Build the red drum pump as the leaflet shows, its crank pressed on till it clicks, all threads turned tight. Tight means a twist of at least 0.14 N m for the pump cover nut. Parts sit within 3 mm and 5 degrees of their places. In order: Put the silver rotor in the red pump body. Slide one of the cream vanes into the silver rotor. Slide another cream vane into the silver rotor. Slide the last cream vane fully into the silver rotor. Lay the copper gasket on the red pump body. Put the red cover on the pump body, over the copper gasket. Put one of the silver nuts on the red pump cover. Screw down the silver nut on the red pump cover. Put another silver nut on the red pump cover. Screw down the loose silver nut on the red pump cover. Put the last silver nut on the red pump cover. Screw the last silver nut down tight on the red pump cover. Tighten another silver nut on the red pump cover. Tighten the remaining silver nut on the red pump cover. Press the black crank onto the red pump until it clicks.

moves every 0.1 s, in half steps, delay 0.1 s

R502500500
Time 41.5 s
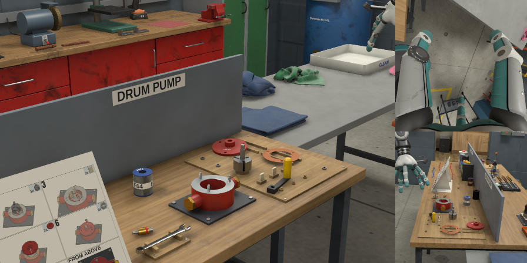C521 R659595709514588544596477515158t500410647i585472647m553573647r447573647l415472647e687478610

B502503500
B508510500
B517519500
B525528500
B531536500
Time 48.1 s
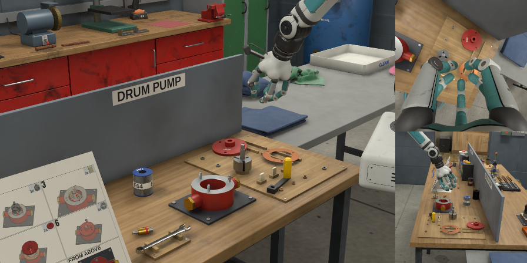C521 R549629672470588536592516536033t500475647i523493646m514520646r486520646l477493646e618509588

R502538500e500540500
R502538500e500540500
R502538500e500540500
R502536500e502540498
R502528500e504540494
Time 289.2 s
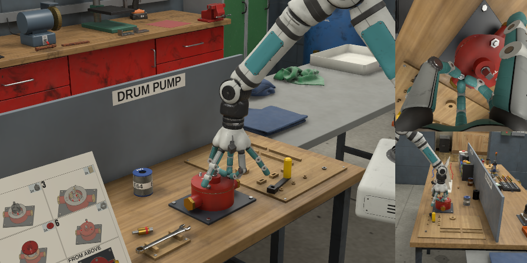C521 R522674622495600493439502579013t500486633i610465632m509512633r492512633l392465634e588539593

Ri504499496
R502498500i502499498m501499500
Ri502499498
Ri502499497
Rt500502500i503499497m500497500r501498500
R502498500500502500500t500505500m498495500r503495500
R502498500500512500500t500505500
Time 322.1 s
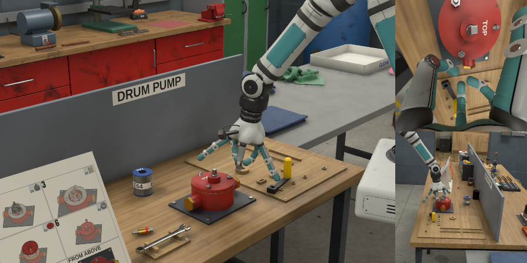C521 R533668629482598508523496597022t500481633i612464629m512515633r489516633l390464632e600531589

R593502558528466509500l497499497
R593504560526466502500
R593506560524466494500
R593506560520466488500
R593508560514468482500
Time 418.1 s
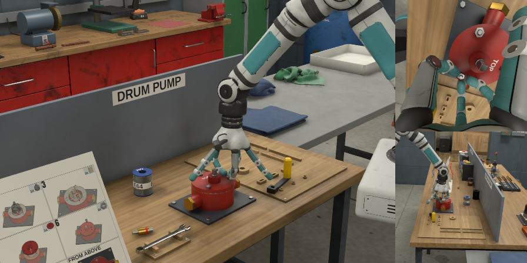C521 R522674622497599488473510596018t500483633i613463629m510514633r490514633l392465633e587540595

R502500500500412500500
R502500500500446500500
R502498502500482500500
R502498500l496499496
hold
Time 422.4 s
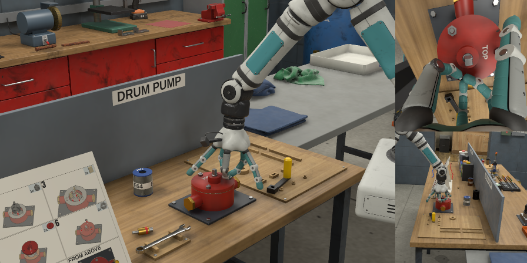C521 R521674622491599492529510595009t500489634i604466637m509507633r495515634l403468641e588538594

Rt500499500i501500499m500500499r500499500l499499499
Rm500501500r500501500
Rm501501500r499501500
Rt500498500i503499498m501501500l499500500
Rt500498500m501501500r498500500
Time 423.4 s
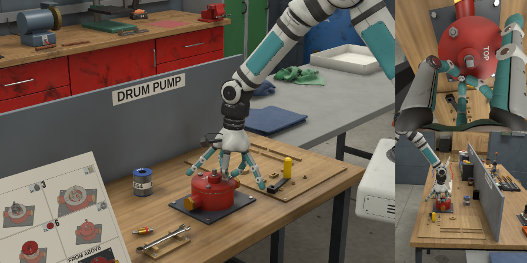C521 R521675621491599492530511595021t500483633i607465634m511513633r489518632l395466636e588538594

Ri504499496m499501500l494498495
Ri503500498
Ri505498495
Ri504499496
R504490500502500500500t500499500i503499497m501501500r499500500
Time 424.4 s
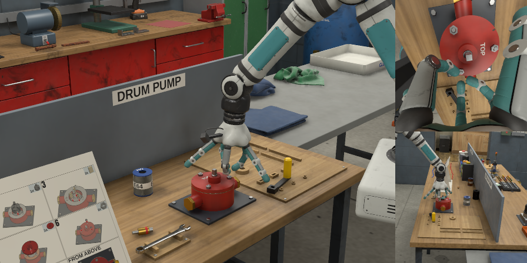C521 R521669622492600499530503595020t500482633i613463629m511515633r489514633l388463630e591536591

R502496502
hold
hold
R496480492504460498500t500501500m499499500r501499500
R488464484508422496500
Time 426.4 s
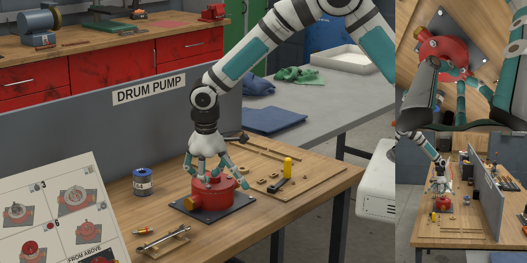C521 R507669607505599511420511441018t500483633i613463629m510514633r490513633l388463630e581541582

hold
R504498502
hold
R502500502
R502510500
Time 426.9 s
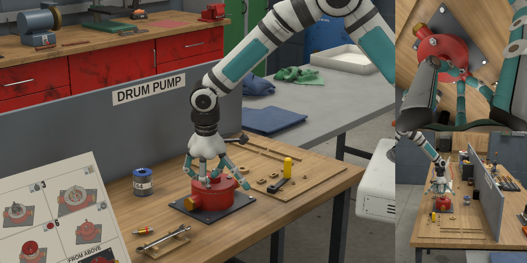C521 R507669607504599512422510438018t500483633i613463629m510514633r490513633l388463630e580541582

R502520502
R504520502
R504514502
R502508500
R502504500
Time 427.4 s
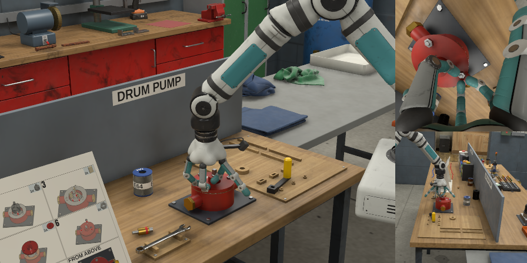C521 R507674607504599512422511438018t500483633i613463629m510514633r490513633l388463630e578543583

hold
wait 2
R502500502t500504500m498497500r502497500
R502502502498502500500t500505500m497496500r503496500
Rt500505500m497496500r503496500
R502498502500500500500t500505500m497496500r503496500
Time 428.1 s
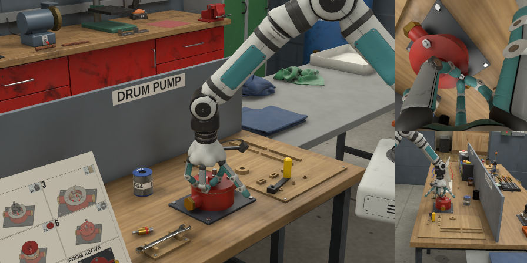C521 R507675607504599511421510439011t500486633i613463629m508511633r492511633l388463630e577544583

Rt500501500m497496500r504496500
Rt500504497m498497497r503497497
Ri498501502l502501502
Ri496501503l503501503
R502500500t500505496i495501504m497497497r502497496l504501503
Ri495501504r503496496
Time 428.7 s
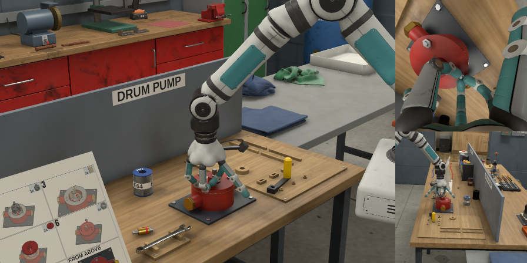C521 R507675607504599511422510439008t500488633i611464631m508510633r493510633l389464631e577544583

R500500498500502500500t500506495i497501503m497496496
R498500498500504500500i497501502l503501502
R498500498500504500500t500507495i498501502m496496496r503495496l503501503
R498500498500506500500t500508494m496496496r504495496
R498500498498516500500i499501501m495495496l502501502
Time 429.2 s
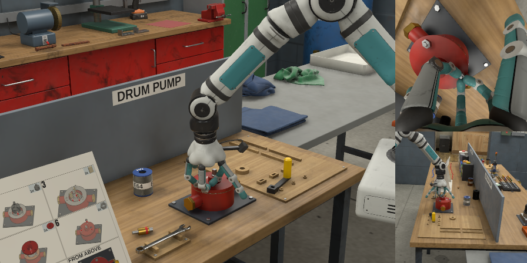C521 R506675607505599511420511441008t500487633i605466635m508509632r493509633l394465634e577544583

R498500498498526502500t500509493m495495495r504494495
R498500498500532502500
R498500498500534500500t500510492i499500501m494495495l501500500
R498500498500534500500
R498500500500534502500t500512491i498500501m494494494r504493494l502500501
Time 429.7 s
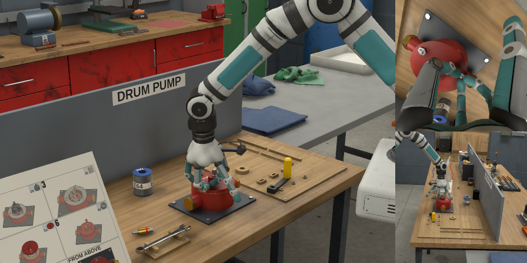C521 R506675607508599510409511461008t500487633i604466636m508509632r494509633l396466637e576545584

R498500500500532502500
R498500500500532500500t500513490i499500500m493494494r504492494l501501501
R498500500500534500500t500513489i499500501m492494493r504492493l501501501
R498500500500534502500
R498500500500534502500t500514488i498501501m491493492r505491492l502500501
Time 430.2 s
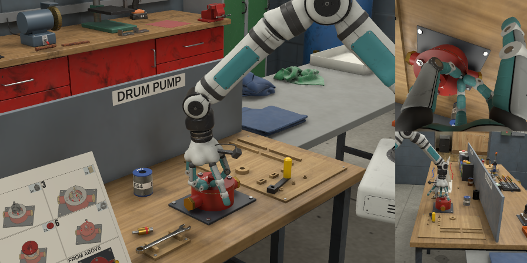C521 R506675607511599507401512491008t500487633i602466637m508508632r494509632l398467638e574546584

R498500500500534502500
R498500500500534502500t500515487i499501501r505490492l502500501
R498500500500532500500t500516486i499500501m490492491r505489491
R498500500500520500500
Rt500517485i498501501r505488490l501501501
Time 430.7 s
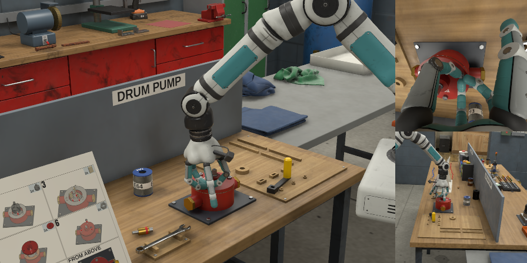C521 R506675607512599504402511518008t500487633i601467639m508508632r494509632l400467639e574547585

hold
Rt500518484i499501501m489491490r505487490l502501502
Rt500514488m492493492r504490492l501500501
Rt500505497m497497498r502496498l500499500
Rt500499500i500499500m500501500r500501500l499500499
Rl499500499
Rt500499500m501502500r499502500
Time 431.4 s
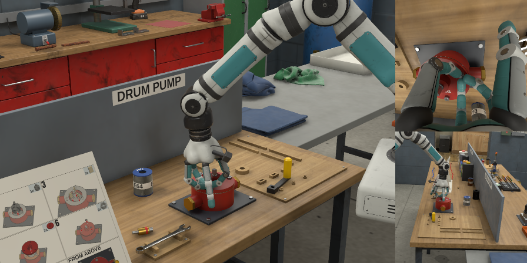C521 R506675607512599503404511524008t500486633i599468640m508508632r494509633l401467640e574547585

Rt500499500
Rt500497500m502503500r498503500
Rt500496500i500501500m502503500r498503500
Rt500496500
R504498502t500499500i503499498r498502500l497499498
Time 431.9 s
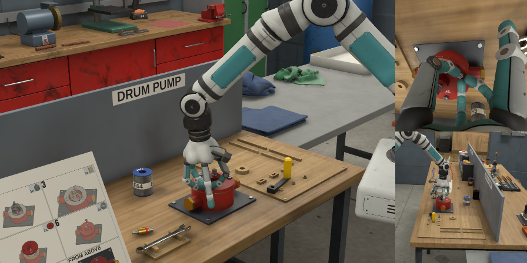C521 R506675607512599503404511524015t500483633i599467640m510511632r492512633l400468639e574547585

Ri509497494m500501500l492497494
Rt500502499i511496492m499501500l490497493
Ri509497493m499501500l491497493
Ri506498495l494498495
Ri504499496m500501500
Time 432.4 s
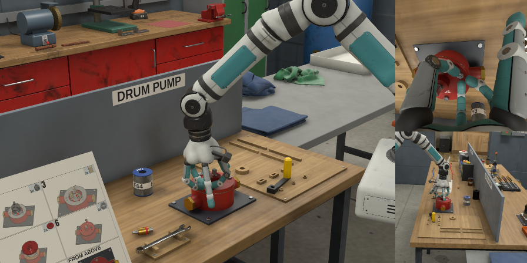C521 R506675607512599503404511524018t500482633i609465633m510513632r490514633l391464633e574547585

R502498500500494500500l498499498
R504496500500466500500i503499497
R508494500500436500500i503499498l499500499
R508496498498424500500
R504496500498422502500
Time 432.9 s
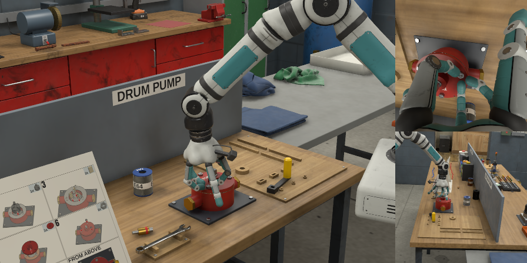C521 R506675607511599506401511499018t500483632i611464631m510514632r490514633l388463630e575546584

R504498500500422502500
R504498500500428500500
R504498500500456500500
hold
R502498502500498500500
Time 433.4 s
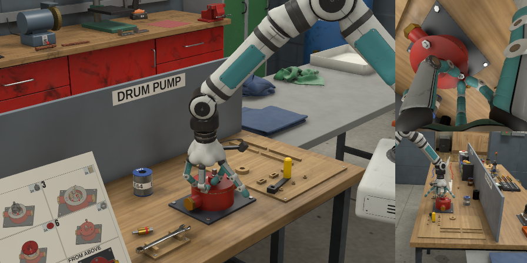C521 R507674607505599511421510439018t500483632i612463629m510514632r490514633l388464629e577544583

hold
hold
Rt500501500m499499500r501498500
R502502502t500505500m497496500r503496500
hold
Rt500505500m497496500r503496500
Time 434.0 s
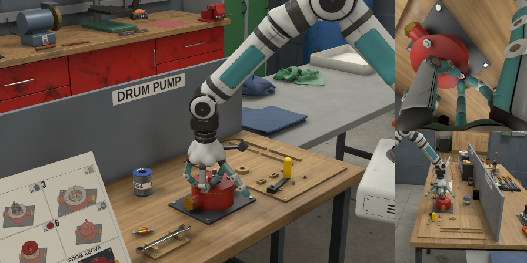C521 R507675607505599511422511439015t500484632i612463629m509513633r491513633l388464629e577544583

Rt500505500m497496500r503496500
Rt500505500m499500500r500500499
Rt500505496i499500501m497496496r503496496l501500501
Rt500514486i496501504m491488487r508488487l505501504
Rt500521477i494502505m487482479r513482480l506502505
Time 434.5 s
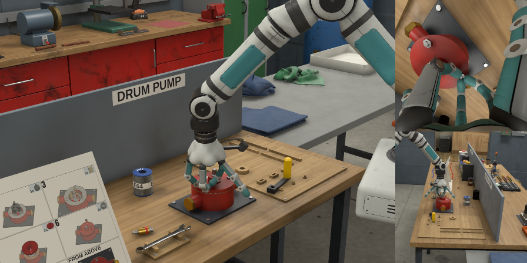C521 R507675607505599511422511439009t500489634i612463629m508511634r493511633l388464629e577544583

R502500502t500523474i494502505m485480477r514480478l506502505
R504498504500502502500t500524474i494502505l506502505
R504498506500504502500i494502505r515480478l506502505
R504498506500504500500i494502504l506502504
R504500506500506500500i494502504l506502504
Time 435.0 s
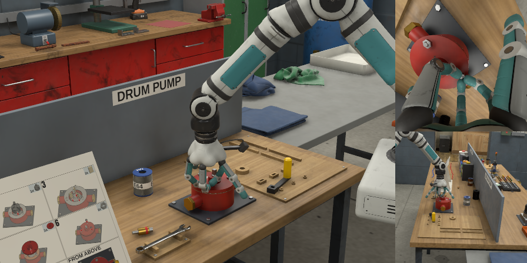C521 R507675607504599511421510440009t500489633i605466636m508511633r493511633l396466636e577544583

R504500506500518500500i494502504m484479476l506502504
R504500506500528500500i493502504l507502504
R504500504500532500500i493502504l507502504
R506500504500534500500r512479478l506502503
R506500504500534500500t500524473i496502502m482480475l505502503
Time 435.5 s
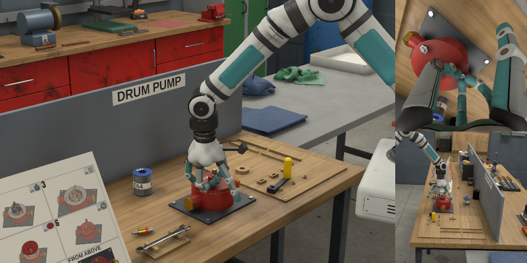C521 R507675607506599510411510455009t500489634i595469643m510510634r495511633l405469642e577544583

R506500502500534500500
R506500502500534500500i497501501r510480479
R506500502500534498500
R506500502500534498500t500524472m480481474
R506500502500534500500
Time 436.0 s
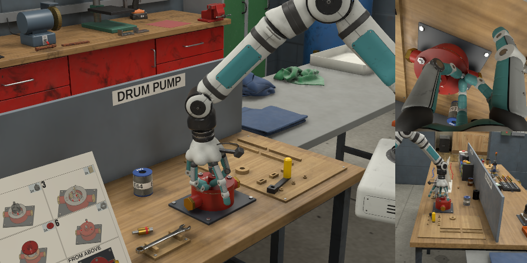C521 R507674607509599508402511485009t500489634i590471645m511509634r496511633l410471645e576545584

R508500500500534500500m479482475r508479480
R508500500500534500500
R508500500500534500500
R508500500500532500500t501524471m478483474r507477480
R506500500500520500500
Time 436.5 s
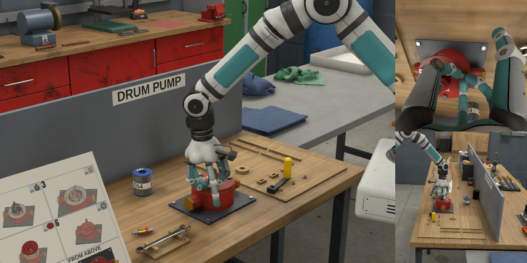C521 R507674608511599505402510515009t500489634i589471645m512508634r498512633l410471645e575546585

hold
Rt501524471m476485474r506476480
Rt501524471r505476480
Rt501520479m482485480r507482485
Rt500508494m493495495r502493496
Rt500499500m501500500r501500500
Rm501501500r500501500
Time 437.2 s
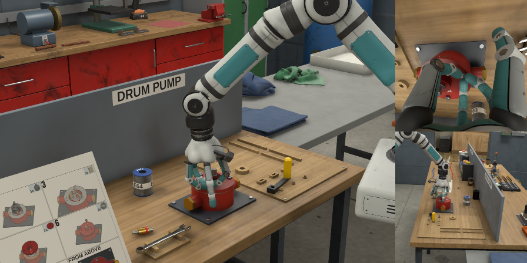C521 R507674607511599504403510523009t500489634i589471645m512508634r498513633l410471645e575546585

Rt500498500r499501500
R506500500m501501500
Rt500496500m502503500r497502500
Rt500495499i508498496m502505499r495503499l492497496
Rt500496499i513496493m499506499r493501499l487496492
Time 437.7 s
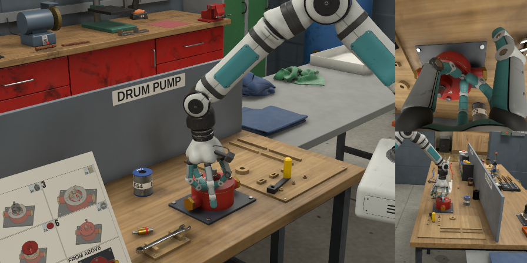C521 R507675607512599504403510524014t500486634i589471645m514509634r497514633l410471645e575546585

Rt500498499i513496492m497503499r495499500l487496492
Ri513496491m496501499l489496492
Ri511496491m497499500l489496491
Rl491497492
Ri506498495m499500500l493498494
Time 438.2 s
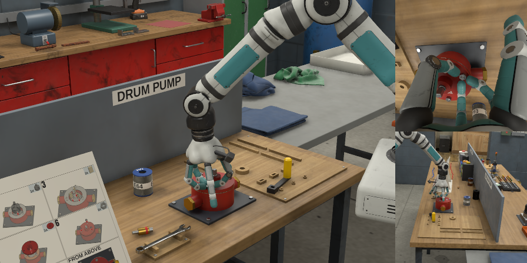C521 R507675607512599504403510524019t500483633i605466636m511514633r490515633l396466636e575546585

hold
R502498500500496500500
R500498500500466500500
R498496498498436500500
R500496498498424500500
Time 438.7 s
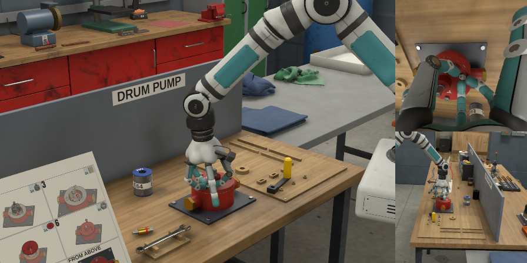C521 R507675607511599505401511513018t500483633i613463629m510514633r490514633l387463629e575546585

R502496500500422500500
R502498500500422500500
R502498500500428502500
R504498500500456502500
R504498502500484500500
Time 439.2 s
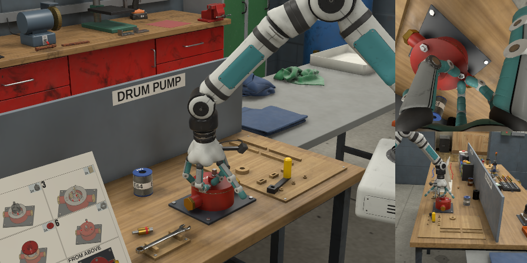C521 R507674607505599511418510444018t500483633i613463629m510514633r490514633l387463629e577544583

R502498502
hold
hold
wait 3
R502502500t500504500m498497500r502496500
Rt500505500m497496500r503495500
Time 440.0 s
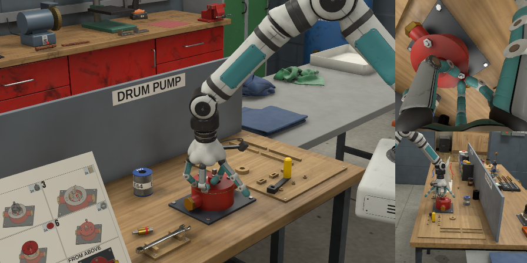C521 R507674607505599511422510439018t500483633i613463629m510514633r490514633l387463629e577543583

Rt500505500m497496500
R502500502t500505500m497496500r503495500
Rt500505500m497496500r503495500
Rt500501499m500499499r501499499
Rt500510491i497501502m494492492r506492491l503501503
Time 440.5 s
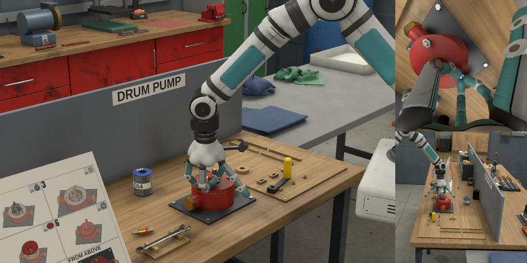C521 R506675607504599511422510439008t500488634i613463629m507510634r493510634l387463629e577544583

Rt500519481i494502505m489486483r511485482l506502505
Rt500524474i494502505m486481477r514480476l506502505
R502500500i494502505l506502505
R500500500500502500500i494502505l506502505
R500500498500504500500i494502504l506502505
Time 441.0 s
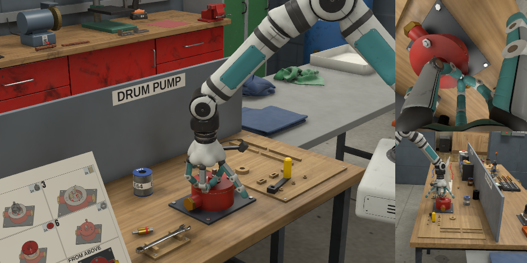C521 R506675607505599511422510439008t500488633i606465634m508510633r493510633l393465634e577544583

R498500498500504502500i494502504r514480477l506502504
R498500498500506502500i494502504l506502504
R498500498500516500500i493502504l506502504
R498500498500528500500i493502504m485482478l507502504
R498500498500532502500i493502504r513480477
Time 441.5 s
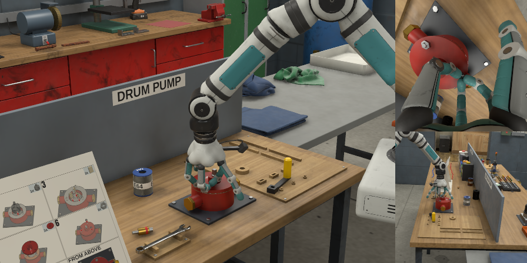C521 R506675607506599511417511445008t500488633i598468640m508509633r494510633l402468641e576544583

R498500498500534502500
R498500498500534500500i496502502m483482477l503501501
R498502498500534500500
R498502498500534502500t500525472i498501501m481483476r510480478l503501501
R498502498498534502500
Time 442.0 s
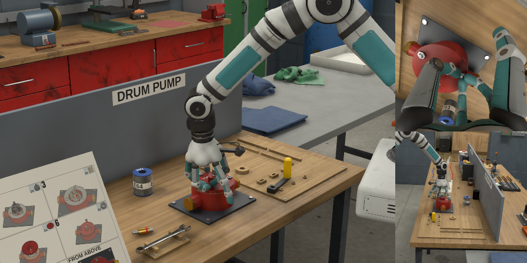C521 R506675607509599509405511472008t500487634i590471644m511508633r496510633l409470644e575545584

R498502498498534502500m480484477r508480480
R498502498500536502500
R498502498500536502500t501525472m479485476
R498502498500534502500
R498502498500534500500
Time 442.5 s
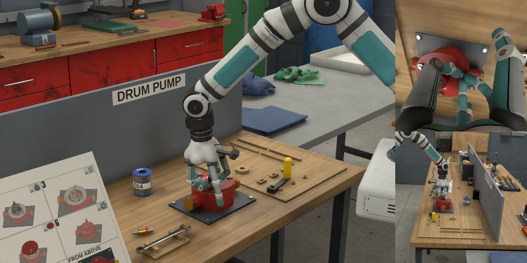C521 R506675607511599506401511503008t500487634i589471645m511507633r498511632l410471645e575546585

R498502498500532500500t501525471m479486477r506478480
R498502498500522502500
hold
Rt501525471m478487477r505477480
Rt501525471r504477480
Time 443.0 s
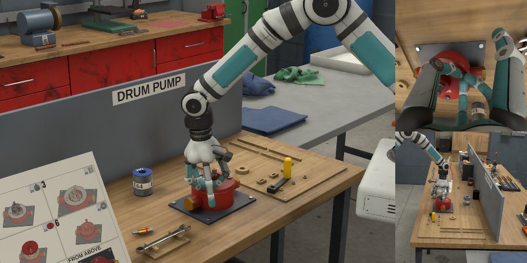C521 R506674607512599504403511524009t500487634i589471645m511507633r498511632l410471645e574547585

Rt501521479m484487483r506483485
Rt500508494m494496495r502493496
Rt500499500m501500500r501500500
R498502500m501501500r500501500
Rt500499500
Rt500499500m501502500r499502500
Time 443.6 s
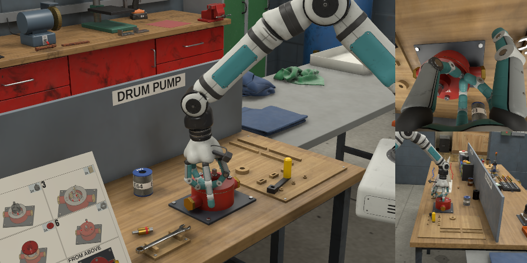C521 R506675607512599504404511524010t500486634i589471645m511507633r498511633l410471645e574547585

Rt500497500m502503500r498503500
Rt500496499i508497496m501505500r495504500l492498496
Ri515495491m499505500r495502500l487496493
Rt500498499i516495490r495500500l487496492
Rt500501499i514495490m498502500l487496491
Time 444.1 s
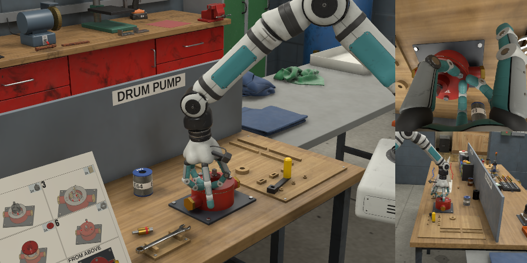C521 R506675607512599503404510524019t500481633i598468640m512512633r493515633l402468640e574547585

Ri510497493l489496491
Ri507497494r499500500
Rr499500500l494498495
Ri502499498
R502498500500494500500
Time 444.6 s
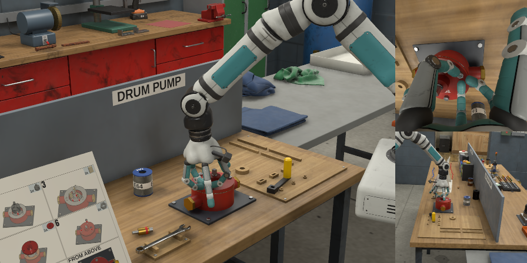C521 R506675607512599503404510524018t500483633i611464630m510513633r490514633l388463630e574547585

R504496500500466500500i501500499
R508496500500436500500
R508496500500424500500
R504496500500422500500
R504498500500422500500
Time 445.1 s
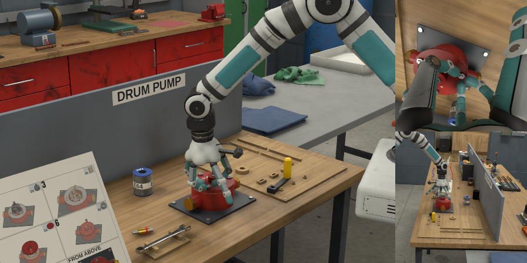C521 R507674607509599509403511477018t500483633i612463629m510513633r490514633l387463629e575545584

R504498500500428500500
R504496500500456500500
R502496502500484500500
hold
hold
